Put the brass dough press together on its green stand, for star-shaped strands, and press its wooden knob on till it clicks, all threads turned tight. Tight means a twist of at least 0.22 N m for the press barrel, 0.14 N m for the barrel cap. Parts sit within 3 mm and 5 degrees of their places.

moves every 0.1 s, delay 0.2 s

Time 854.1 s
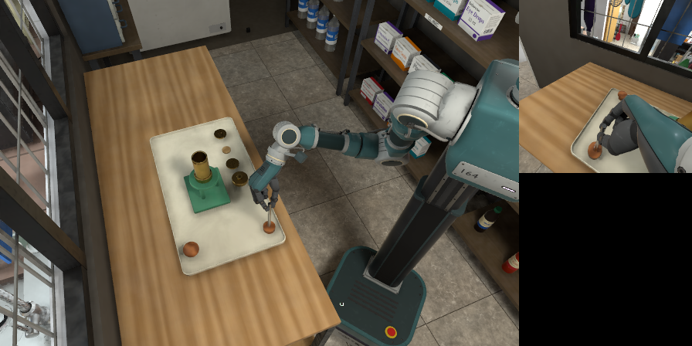C553 R506738390517591462412496453000t514535624i518554626m506544569r490540561l479540555e598711422

Rt503513496m500500497r500501497l500501498
R501498499
R501497499
R501494500t504513496m500501498r500501499l500501499
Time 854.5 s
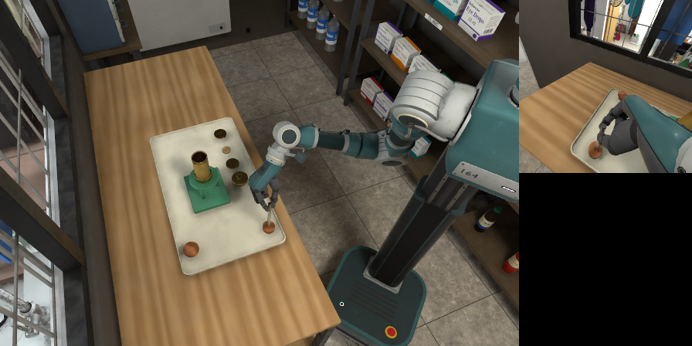C553 R506738390517591462412496453000t514535624i518554626m506544565r490541558l478541553e598711422

R500490500
R499483500
R498476502500502500500r499501499l500500499e492500503
R493466507500510500500
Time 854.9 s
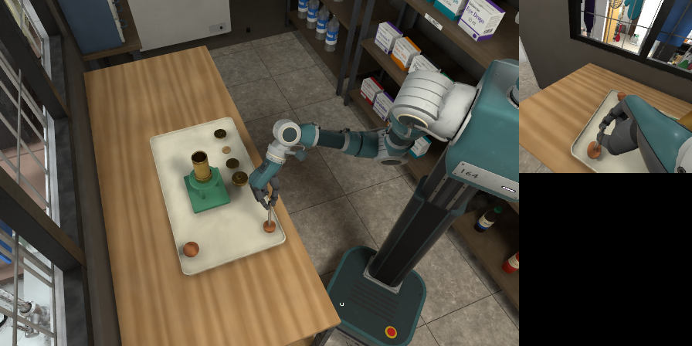C553 R505736390517591462412496452000t515535624i518554626m506545563r490542557l478542552e598710422

R487458511500519500500
R480453516500527500500
R476454520500532500500
R474458521500535500500t504514495i500486494r500501500e476505491
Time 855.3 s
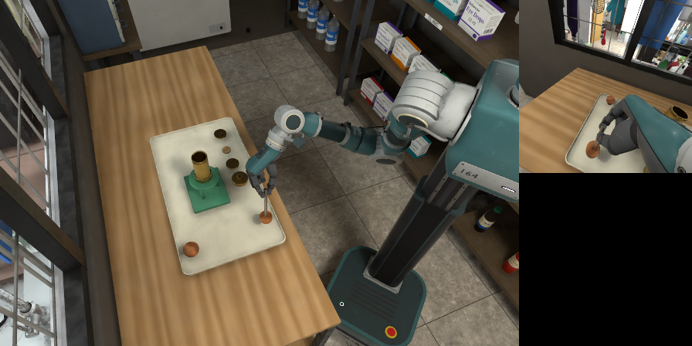C553 R502724393512591460407496464000t515535624i518554626m506545563r490542556l478542551e595711423

R474462521500536500500e471506488
R474466520500536500500
R474468520500536500500
R473470520500536500500
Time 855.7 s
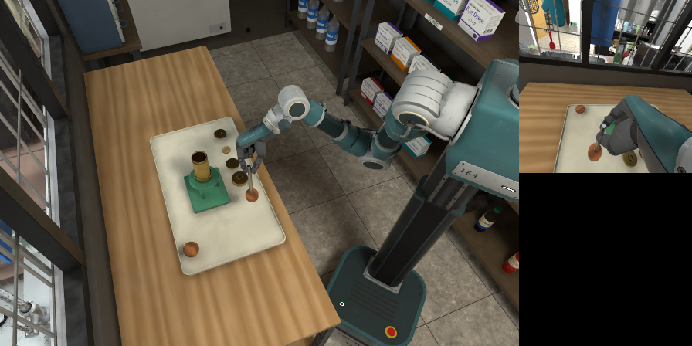C553 R490705403490591459401497516000t516534624i516554626m506545563r490543556l478542551e587712420

R471471521500535500500
R469472523500535500500
R466472524500535499500
R464473526501534499500
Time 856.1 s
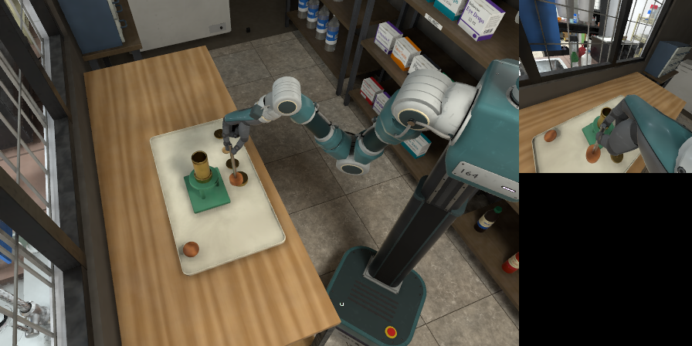C553 R478693412472590468421497561000t517534624i516554625m506545563r490543556l478542551e570712417

R462476527501531499500
R464483526501523500500e458477504
R467490524501515500500e470481505
R475500519501508500500e484488504
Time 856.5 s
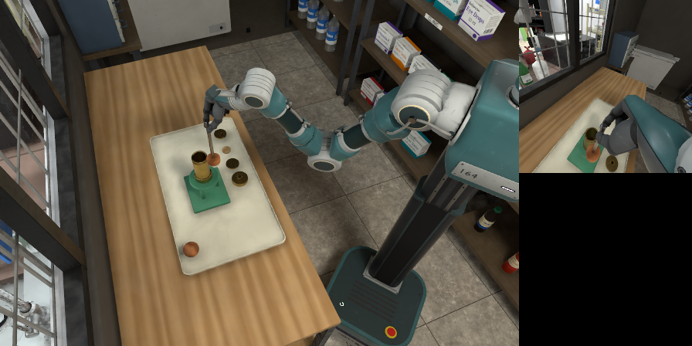C553 R464684422462591482451497587000t517534624i516554625m506545563r490543556l478542551e548706415

R483508514e494495502
R492511507t501514496i502487495
R497509503
R500505501
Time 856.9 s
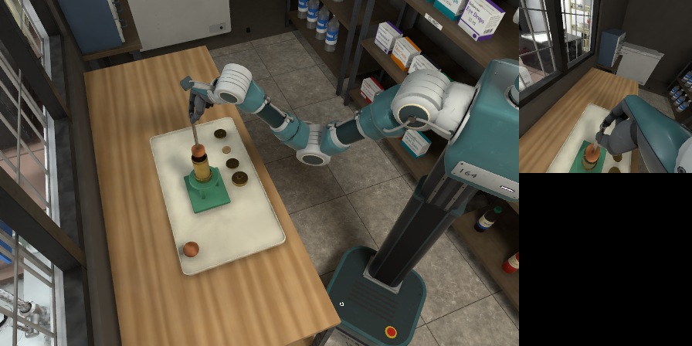C553 R452684431460591488464497593000t517534624i516554625m506545563r490543556l478542551e540700417

hold
hold
hold
hold
